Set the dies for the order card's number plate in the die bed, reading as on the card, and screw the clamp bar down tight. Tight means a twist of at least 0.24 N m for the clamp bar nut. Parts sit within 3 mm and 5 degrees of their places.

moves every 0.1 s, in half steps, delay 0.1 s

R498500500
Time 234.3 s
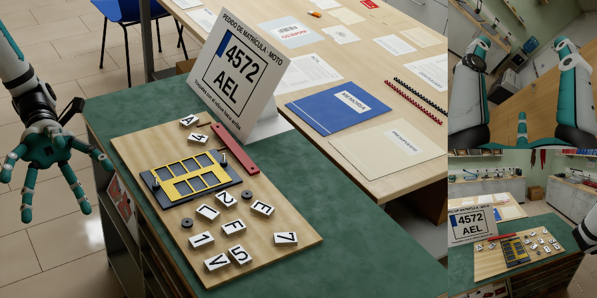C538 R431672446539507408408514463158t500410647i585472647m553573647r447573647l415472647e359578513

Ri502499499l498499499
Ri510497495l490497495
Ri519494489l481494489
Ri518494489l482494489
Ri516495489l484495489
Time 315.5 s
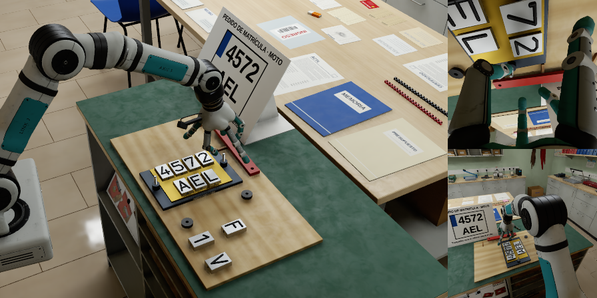C538 R505762597514598513567481571065t500459647i608465634m524533646r477532646l392465634e417661538

R535518550495546527500l496499496
R531520541491534523500i506498494m500499500l496499496
R523524529493522517500i504499496l497499497
R515524515496512509500i504499496
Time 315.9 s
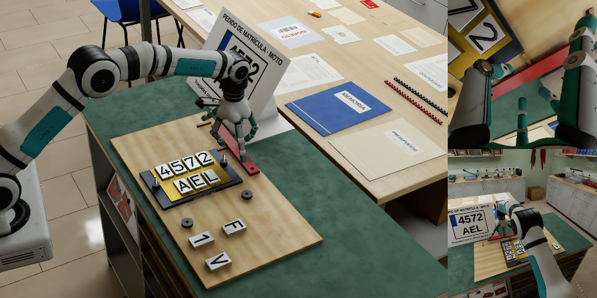C538 R512767607499600505587499550065t500459647i610465632m524533646r476532646l388464630e430680548

R507514505
hold
R498498498
hold
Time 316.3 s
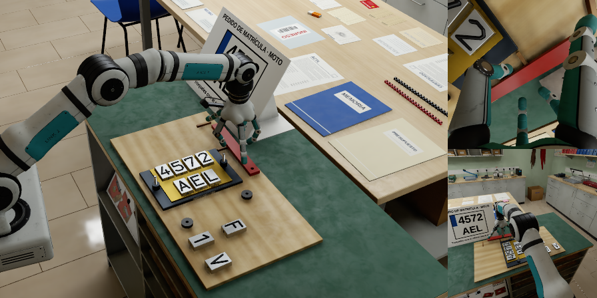C538 R513769608497600505587500548065t500459647i610465632m524533646r476532646l387464629e432683549

hold
R498504498500502500500t500503500i503499497m498498500r502497500
R498510498500504500500t500507500m496495500r504495500
R498516498t500510500m495492500r506492500
R498520498t500511500m494491500r506491500
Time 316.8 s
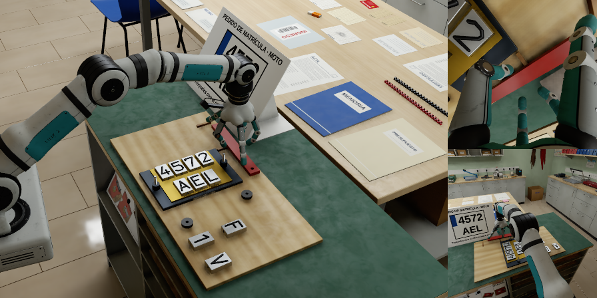C538 R513771608497600505588500547056t500464647i610465632m521530646r479529647l387464629e432684550

R498524498t500511500m493490500r507490500
R498524498t500510500m493491500r506491500
R498514498t500503499m498498499r502497499l501500501
R498504498t500506496i500499500m498497497r502496497l505501504
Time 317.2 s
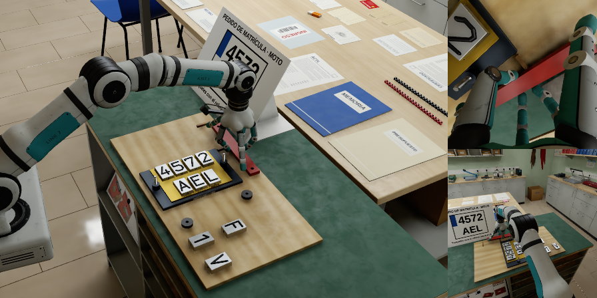C538 R513776608497600505588500547034t500475648i610465632m514520647r486520647l387464629e433686550

Rt500510494i497501503m498495496r503494495l506502505
Rt500509495i494502504l506502505
Rt500509496i493502505m498494498r503493497l506502505
Ri494502505l506502505
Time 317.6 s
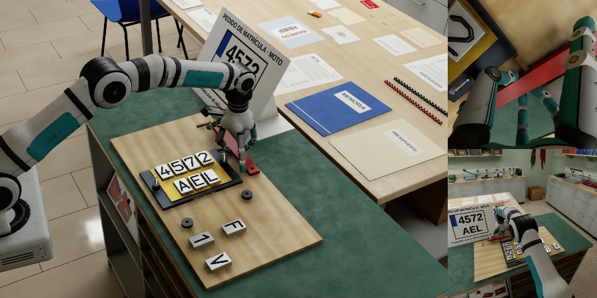C538 R513777608497600505588500547033t500476646i605466636m514520645r486520645l393465634e433686550

Ri494502504r502493498l506502504
R500494498i494502504l506502504
R500482498l506502504
R499466496500502500500i495501503m499494498l507502504
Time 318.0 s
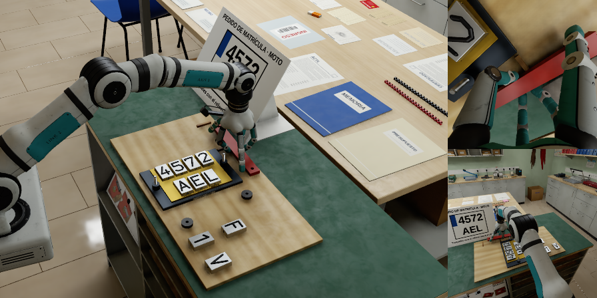C538 R513777608497600505588500547033t500475646i598468641m514520646r486520646l400468639e433686550

R492448490500508500500i496501502l507502504
R485438485500518500500
R475444473500532500500i498501501l505502502
R465456462498546502500i497501501
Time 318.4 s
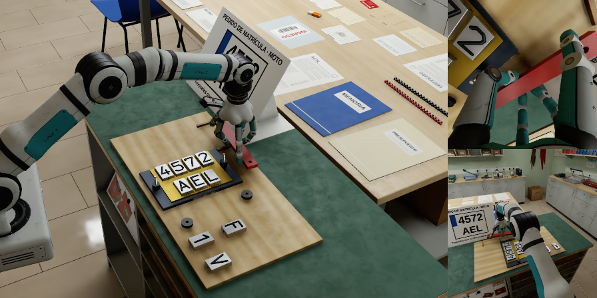C538 R511767607498600505591500541033t500475646i593469643m514520646r486520646l407470644e430680548

R461468458498552502500
R461476460498552502500i497501501r501492497
R461482460495552503500
R461484458496552501500
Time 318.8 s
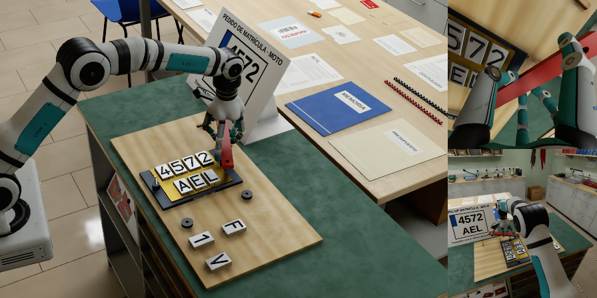C538 R504761598499600504600501504033t500475646i590471644m514520646r486520646l411471645e423668542

R459488457498552502500
R459490459498552502500
R461492460498552502500
R461494458498552500500m500493498
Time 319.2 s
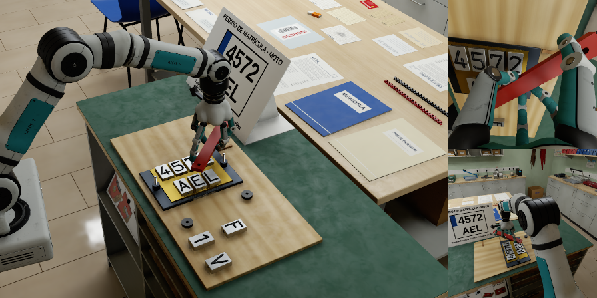C538 R494759588499600502591502459033t500475646i590471645m514520646r486520646l411471645e413658535

R459496457498552500500
R461500458498552500500
R463504460498550500500
R465506462498546502500
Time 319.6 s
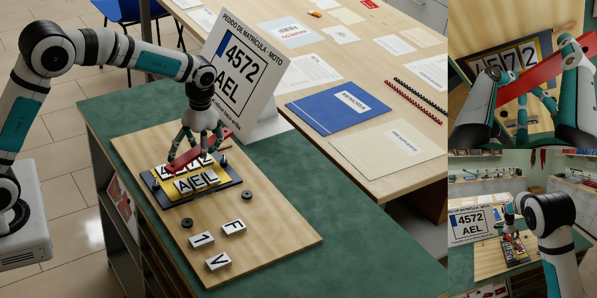C538 R486759579500600501568500427033t500475646i590471645m514520646r486519646l411471645e406652530

R473510472498536502500
R483512482500522500500
R492508490500510500500
R497502495
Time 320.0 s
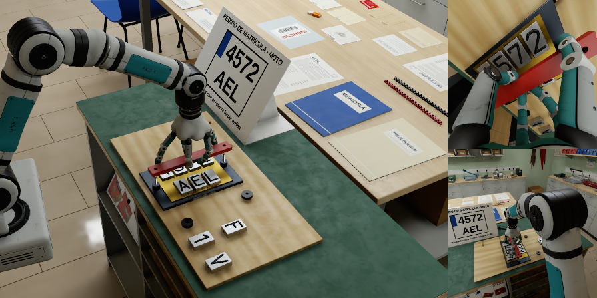C538 R481762574500600500549500413033t500475646i590471645m514520646r486519646l411471645e404650528

hold
hold
hold
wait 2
R498506498m500493497r500492497
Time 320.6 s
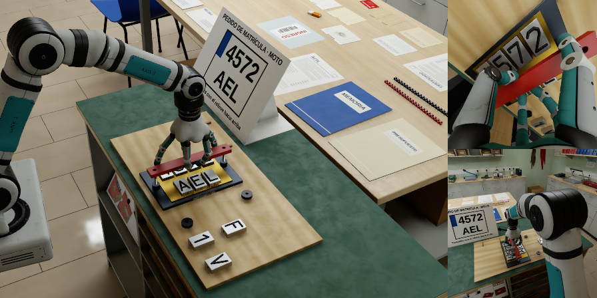C538 R481762574500600500549500413033t500475646i590471645m514520646r486519646l411471645e404650528

R498514498502500498500
R498514498
R501508496
R501506496
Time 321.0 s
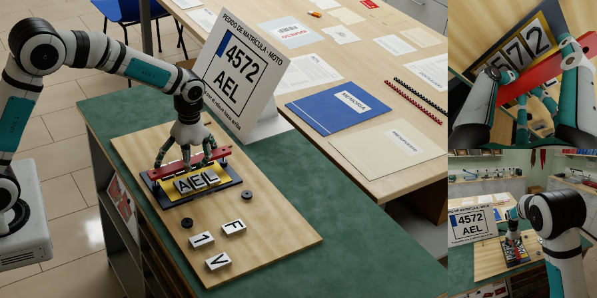C538 R481765574500600501549500413033t500475646i590471645m514519645r485519646l411471645e405651529

R498506498
R498504498t500510495m501494498
hold
hold
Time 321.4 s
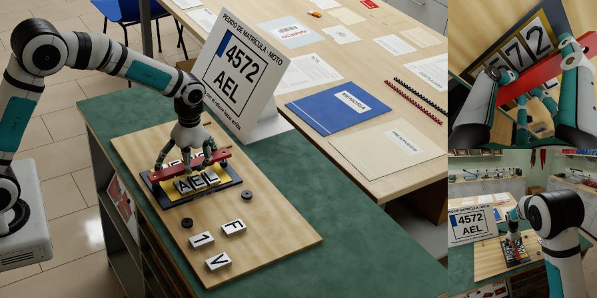C538 R481767574500600501549500413033t500475646i590471645m514519645r485519646l411471645e406651529

hold
R498504498
R498512498
R498514498
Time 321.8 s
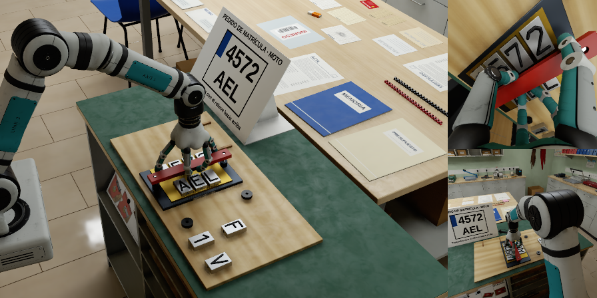C538 R481768574500600501549500413033t500475646i590471645m514519645r485519646l411471645e406651529

R498512498
hold
hold
hold
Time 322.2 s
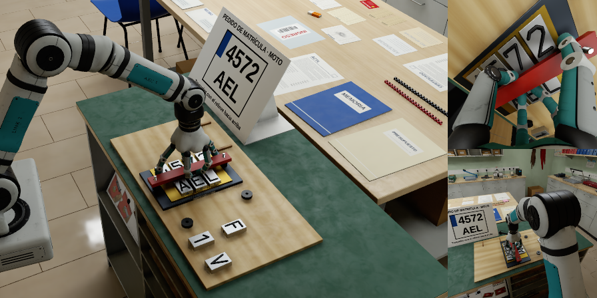C538 R481771574500600501549500413033t500475646i590471645m514519645r486519646l411471645e407652530

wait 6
Rt500511495m502494498r499493498
hold
hold
hold
hold
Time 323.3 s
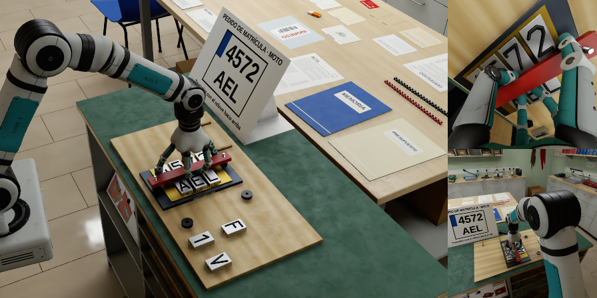C538 R481771574500600501549500413033t500475646i590471645m515519645r485519646l411471645e407652530

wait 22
Rm502494499
hold
hold
hold
hold
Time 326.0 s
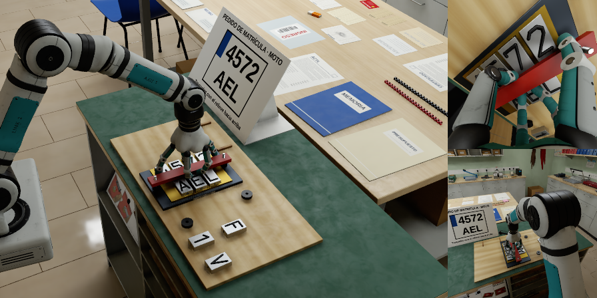C538 R481771574500600501549500413033t500475646i590471645m515519646r485519646l411471645e407652530

R498500498t500507497m501496499r499496499
R498502498t500501500m500499500r500499500
Rt500499500m500501500r500501500
Rm501501500r499501500
R498500498t500500499m501501500
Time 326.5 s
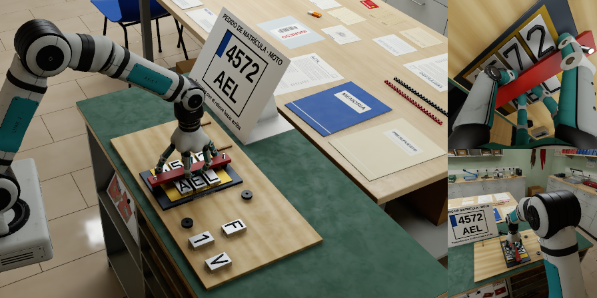C538 R481771574501600500549500413035t500473647i590471645m515520646r486519646l411471645e407652530

R498496498t500500499m501501500r498502500
R500486498t500496500i502500499m503504500r496505501l498499499
R501472496t500491500i511497494m505507500r493509501l489496494
R510460492t500490500i513496492m506509500r494509501l484495491
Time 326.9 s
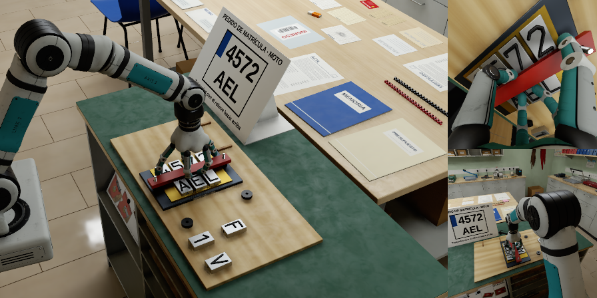C538 R481769574500600501549500413042t500470646i591471644m517523646r483523646l410471644e406652529

R518454489i513496492l487496492
R518460489i511496492l489496492
R512472492i508497494l491497493
R505486495i507497494l493498494
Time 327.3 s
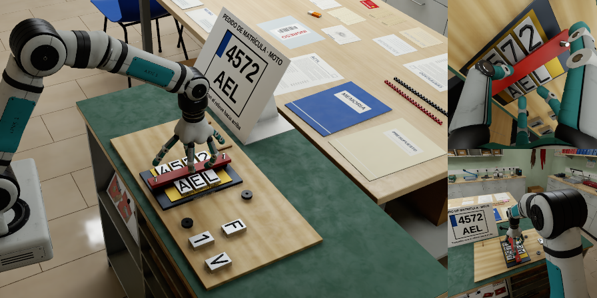C538 R484761573501600501549500413059t500462646i605466636m522530646r478530647l395466636e405651528

Ri505498496l496499496
Ri504499497
hold
Rr500501500
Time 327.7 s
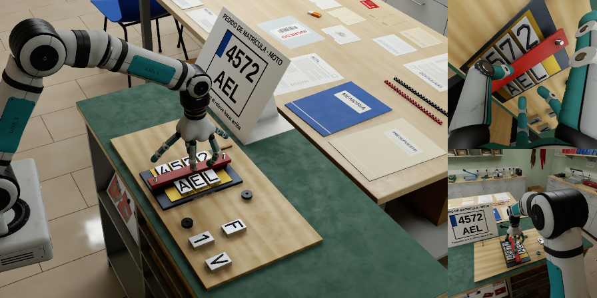C538 R485760572500600501549500413060t500462646i613463629m523530646r478530647l388464629e405651528

Rt500493503i496501504m504506503r495507502l503501503
Rt500476506i488504510m514520505r486520505l512504510
Rt500460502i479507514m524533502r476533502l521507514
Rt500461498i477507514m525535498r475534498l523507514
Rt500472495m517524495r482524495
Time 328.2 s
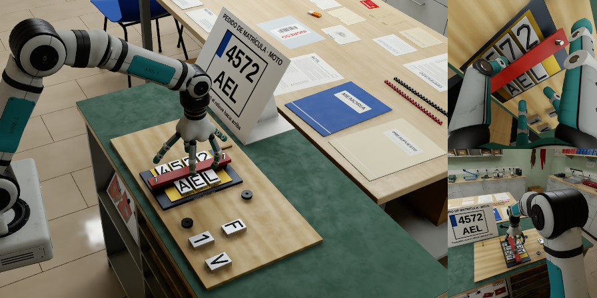C538 R485760572500600501549500413121t500430651i598468641m540555651r460555651l402468640e405651528

Rr491512496
Rt500494498i496501501
hold
Rm501501500
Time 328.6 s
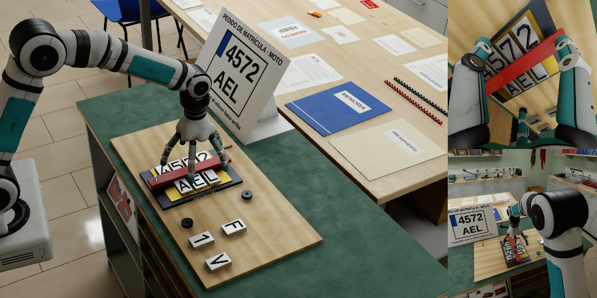C538 R485760572500600501549500413158t500410647i585472647m552572647r447572647l414472646e405651528

R500496498t500505500i499501500m499498500r501499500l502501500
R501494496500496498500t500508500i496502500m496495500r503496500l506502500
R503490494500492498500t500511500i492503500m494493500r505494500l508503500
R505490495503488496500t500510500i490503500m494492500r506492500l509503500
